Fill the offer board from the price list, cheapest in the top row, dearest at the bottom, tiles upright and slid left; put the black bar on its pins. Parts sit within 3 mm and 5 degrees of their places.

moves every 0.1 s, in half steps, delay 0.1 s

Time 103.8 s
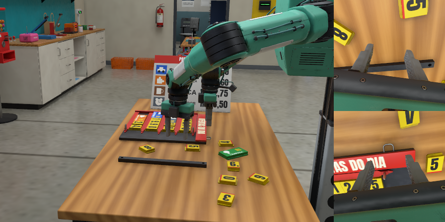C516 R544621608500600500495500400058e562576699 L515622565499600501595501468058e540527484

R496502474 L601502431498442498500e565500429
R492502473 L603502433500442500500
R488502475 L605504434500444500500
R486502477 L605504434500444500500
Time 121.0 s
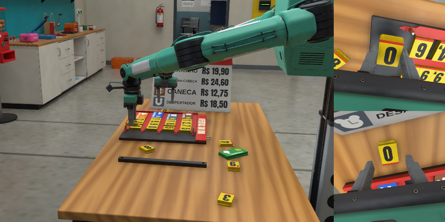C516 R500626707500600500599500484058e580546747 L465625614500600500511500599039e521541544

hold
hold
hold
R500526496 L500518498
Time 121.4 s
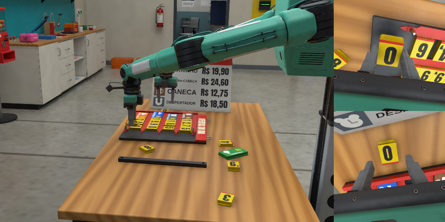C516 R500625706500600500599500484058e580546747 L465625614500600500511500599039e521541544

R498552494 L500538496
R498560494 L502544496
R500548496 L502536498
R502530498 L502522498
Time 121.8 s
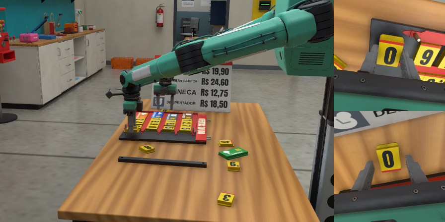C516 R499637706500600500599500484058e579551744 L465633614500600500511500599039e522545547

R502510498500500500474 L504512498
L504504504
L503500514500500500510
R502498498 L506498531500500500506
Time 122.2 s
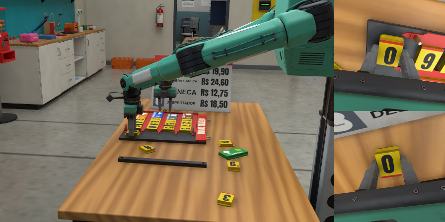C516 R499638706501600500599499484039e579552744 L465635615500600500511500599047e523546549

R502494498 L509498547
R502476498 L510498553
R502456498500500502490 L508494549
R502442494500502502500 L506480529
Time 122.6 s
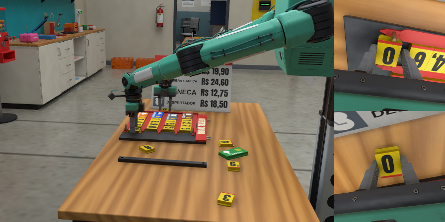C516 R499634706500600500599500484039e579550745 L466635626500600500511500599045e524547559

R503438490500504500500 L502466500
R501446484500506498500 L497472454
R502460478500508498500 L496488421
R502476472500510500500 L494504421
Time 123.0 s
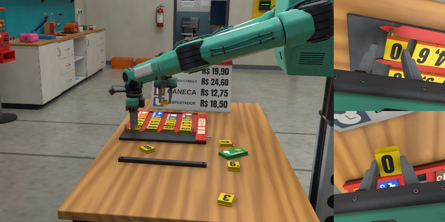C516 R499623702500600500598500479039e579546746 L465630617500600500511500599045e522544550

R502486470500512500500 L496510446
R504494472500512500500 L500518476
R502496472500512500500 L502520498
R502498472500514500500 L505514516
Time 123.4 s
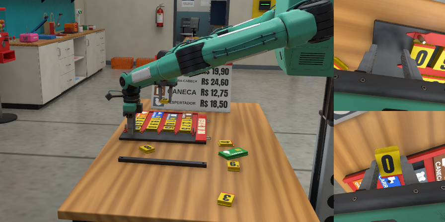C516 R499622697500600500596500471039e577547745 L465634612500600500511500599045e523546546

R502498468500514500500 L506504531
R503498462500514502500 L506498529
R503496458502518502500 L507496519
R504496452502522500500 L504496506
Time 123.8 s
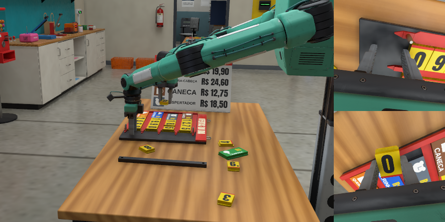C516 R499622690500600500592500460039e575548742 L466635618500600500511500599045e523547552

R504496440500524500500 L502494500
R505498430500528500500 L502476498
R504498422500534500500 L502456494
R504498414500538500500 L503440480
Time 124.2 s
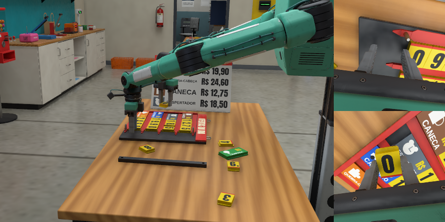C516 R500622676500600500581500441039e570552736 L465630618500600499511501599045e522544550

R505498406500542502500 L505440462502500500493
R506498398500544502500 L505458438
R504498396500544500500 L506482416
R504500396500546500500 L508494396
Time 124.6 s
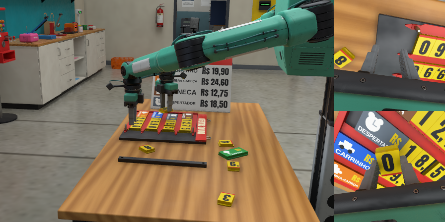C516 R500622655500600500558500419039e562557724 L466622606499600500511500599038e521539535

R504502396500546502500 L509498384
R506502398500546502500 L511500378500502500500
R506502398500546502500 L511502378e522488413
R505504400500544502500 L511506380498502498500
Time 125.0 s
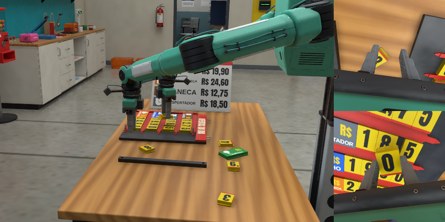C516 R501623630500600500523500403039e556562708 L468622577499600500512500599038e526536513

R505506402500544500500 L508506386
R504506412500540500500 L510508396
R503504426500534502500 L508508412500500500500
R504502446500526502500 L507508436
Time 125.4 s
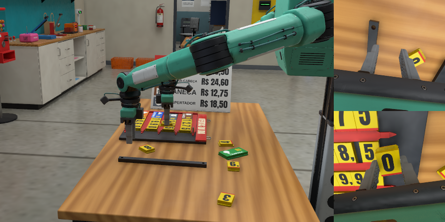C516 R501624614500600500498500400039e552566692 L469624558500600500512500599038e533535498

R504500466498516502500 L505504460
R503500486498508502500 L503500482
R502498498
hold
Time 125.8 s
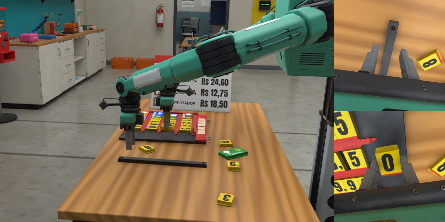C516 R501624609500600500489500401039e552567688 L469625552500600500513500599038e535535495

hold
hold
hold
L502496504
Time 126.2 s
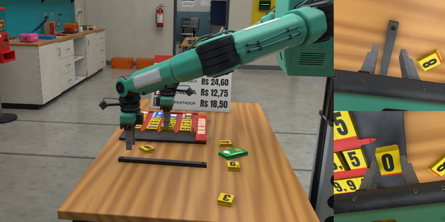C516 R501624609500600500490500401039e552567688 L469625552500600500512500599038e535535495

R502498504
L504496504
hold
hold
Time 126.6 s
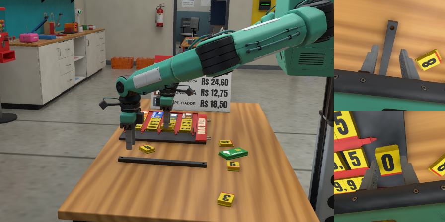C516 R501624609500600500490500401039e552567688 L469625553500600500512500599038e534535495

hold
R504518502 L530500498500502500500
R506536504 L561504494
R508538503 L575506489
R504530502500502500500 L573504491
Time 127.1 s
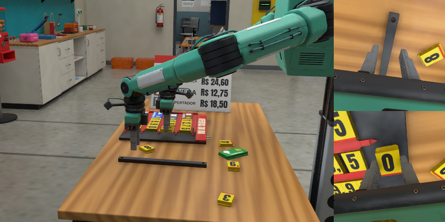C516 R502630609500600500490500401039e553569687 L477626552500600500513500599038e539535489

R502522502 L571506491
R502514504 L571510493
R503506508 L561526494500502500500e517504481
R505502518500500500510 L548544496
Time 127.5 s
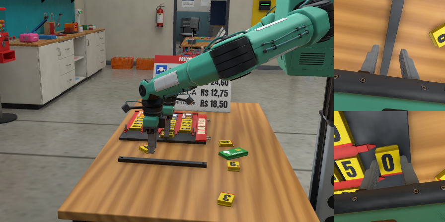C516 R502634609499600499489499401039e554570687 L493629549500600500514500599038e544535482

R505502536502500498506 L530548498
R504500552 L514542499
R506498557500500500500 L504522502
R506494553 L504508502500500500469
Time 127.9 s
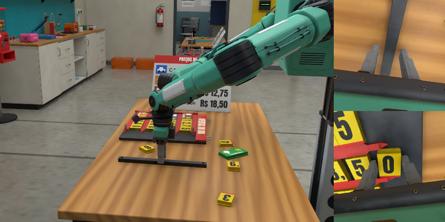C516 R502634617500600500489500401045e556570695 L497638549500600500514500599038e545539482

R506480533
R504466504
R499474460 L502498500
R495490425 L502494500
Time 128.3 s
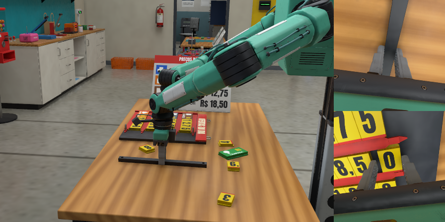C516 R503630622500600500489500401045e555568696 L497638549500600500514500599019e545539482

R493502427 L502476500
R496510448 L502456502
R502518476 L502442506
R504520500 L501438510
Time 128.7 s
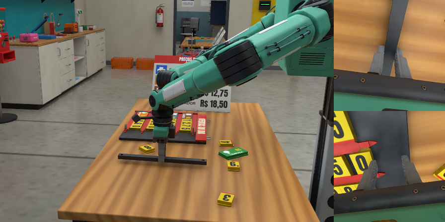C516 R501631607500600500489500401045e553569685 L497633549500600500514500599019e546536480

R504512522 L501444516
R505504534 L501458520
R504500532 L498466524
R504498522 L496472526e481488519
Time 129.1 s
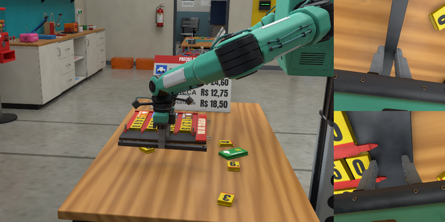C516 R502634613500600500489500401045e554570689 L497622553500600500514500599019e545533480

L496482528
R504494504 L496490530500498500500
R502478502 L495496538
R504456500 L494496548
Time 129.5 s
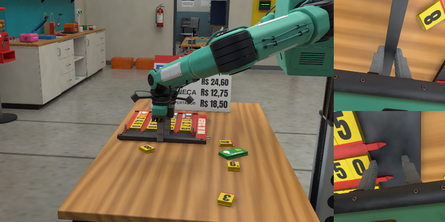C516 R502632614500600500489500401045e554569691 L495619559500600500513500599019e541532485

R514442505 L492496560
R529440512500500500525 L489498569
R550452524 L486498583500498502500
R570466531e522510550 L485498593
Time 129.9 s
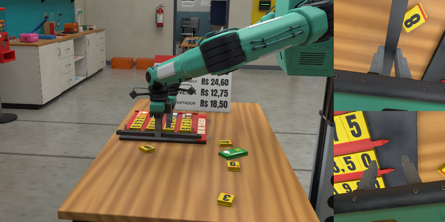C516 R506622615500600500489500401057e554566697 L493620571500600500513500599019e534534496

R585472538 L483500599
R597472543 L483504599500498500500e461512589
R603470546 L483506597
R601470544 L483508595
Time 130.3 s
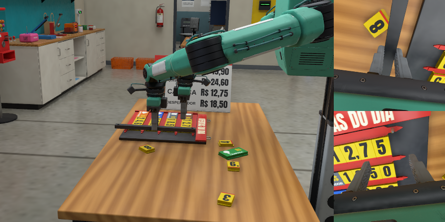C516 R527615625499600500489500401070e562569711 L488621595500600500511500599019e526537514

R591474539 L486510585
R578478534 L489508571500498502500
R558484524 L492506552
R539488515 L496504534
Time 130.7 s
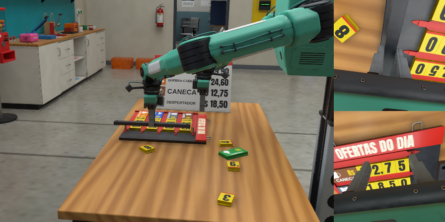C516 R543610632499600500489500401070e568569720 L485623610500600500510500599019e523540530

R520494505 L497502516
R508498501
hold
hold
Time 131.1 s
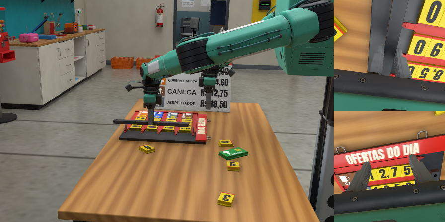C516 R546609633500600500489500401070e569569721 L485624613500600500511500599019e522541532

hold
hold
L502498498
R502500498
hold
R502498498
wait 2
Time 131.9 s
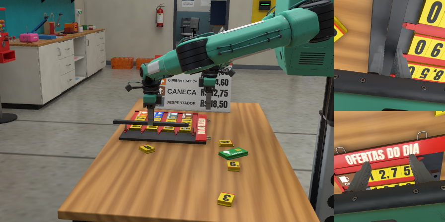C516 R546609633500600500489500401070e569569721 L485624612500600500511500599019e522541532

L519498513
L534500531
L539502537
L536504533
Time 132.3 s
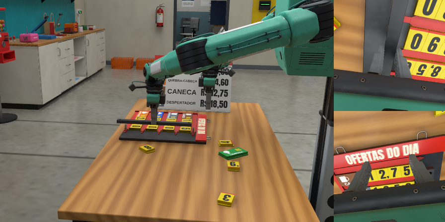C516 R546609633500600500489500401070e569569721 L491624618500600500510500599019e522541534

L526506522
L513506509
L506506502
L502506500
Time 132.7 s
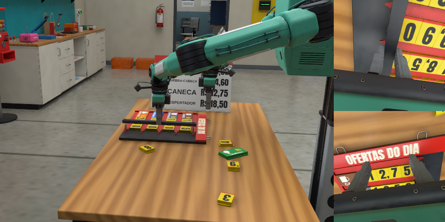C516 R546609633500600500489500401070e569569721 L493626621500600500510500599019e522543536

L502506500
L502506498
L502508498
L502510498
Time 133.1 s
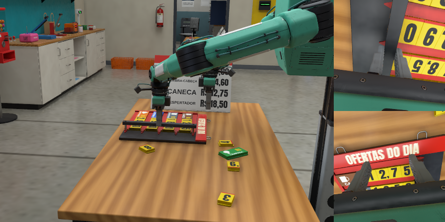C516 R546609633500600500489500401070e569569721 L493628621500600500511500599019e523544537

hold
hold
L502498500
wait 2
L502506500
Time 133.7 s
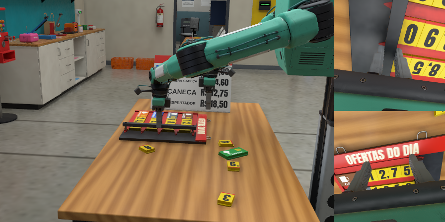C516 R546609633500600500489500401070e569569721 L493629621500600500511500599019e523544537

L502514500
L502518500
L502512500
L502506500
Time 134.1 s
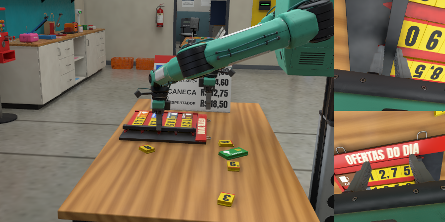C516 R546609633500600500489500401070e569569721 L493633621500600500511500599019e523546538

L500502500
hold
L502500498500500500512
hold
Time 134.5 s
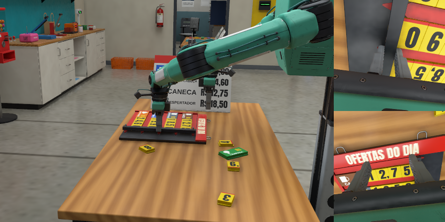C516 R546609633500600500489500401070e569569721 L493633621500600500511500599019e523547538

hold
hold
L502494500
L502476500
L502456498
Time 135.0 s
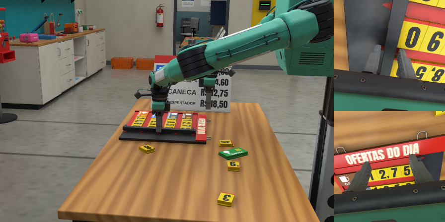C516 R546609633500600500489500401070e569569721 L493631621500600500511500599031e523546538

L509444489
L520444479500500500539
L533456462e499472454
L544468449e504476440
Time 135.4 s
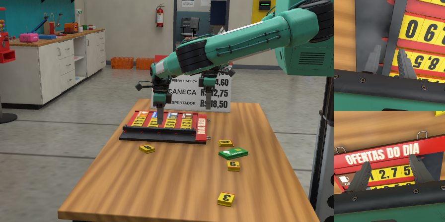C516 R546609633500600500489500401070e569569721 L495621618499600500511500599031e522540530

L555472436e511480427
L561470428
L564470424
L564470424
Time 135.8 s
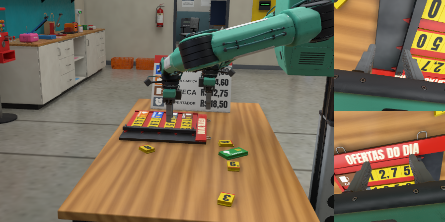C516 R546609633500600500489500401070e569569721 L509615602499600500511500599070e526535513

L557472434
L548476443
L537484459
L524490474
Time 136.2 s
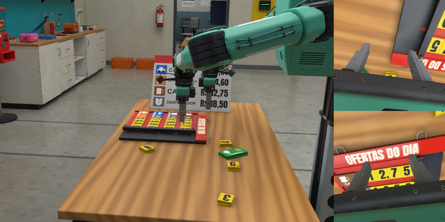C516 R546609633500600500489500401070e569569721 L518610590499600500511500599070e531532500

L513494489
L506496496
hold
hold
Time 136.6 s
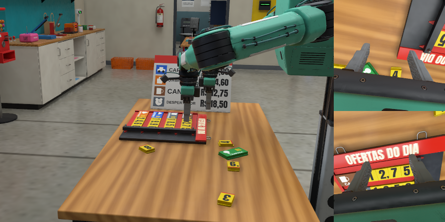C516 R546609633500600500489500401070e569569721 L520609588500600500511500599070e532532498

hold
hold
hold
hold
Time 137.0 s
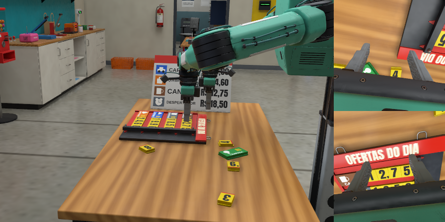C516 R546609633500600500489500401070e569569721 L520609588500600500511500599070e532532498

hold
hold
hold
hold
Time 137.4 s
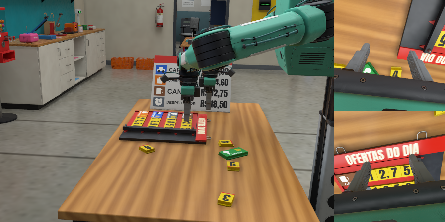C516 R546609633500600500489500401070e569569721 L520609588500600500511500599070e532532498

done
